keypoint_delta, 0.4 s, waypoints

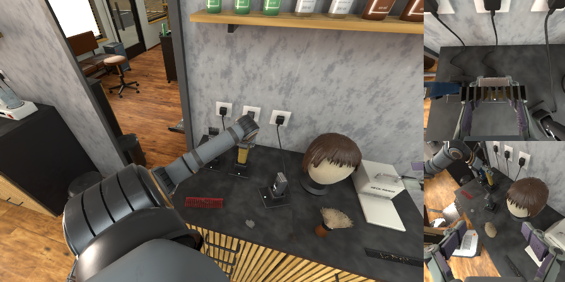R 479 358 267, -55 66 51, 78 19 60, 106. L 144 544 574, 16 82 54, 96 0 -28, 43. Camera 710, 0 68 74, 100 0 0

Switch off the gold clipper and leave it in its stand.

R500500500500500500500500499 L499511500492500502510500497
